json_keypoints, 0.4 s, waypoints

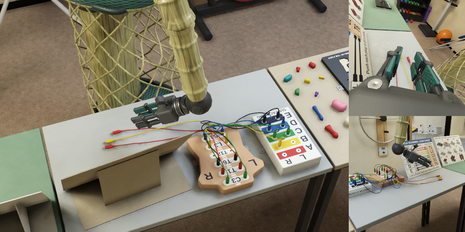R 404 -545 133, -82 -33 -47, -37 93 0, 32. Camera 1133 -1498 1464, -35 57 -74, 86 50 -2
{"arm": {"points": [502.5, -506.3, 189.8, 413.6, -569.7, 133.5, 394.4, -521.2, 133.3]}}

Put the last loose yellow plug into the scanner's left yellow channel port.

{"arm": {"points": [416.8, -533.7, 89.4, 336.4, -616.6, 47.7, 308.3, -572.8, 47.4]}}
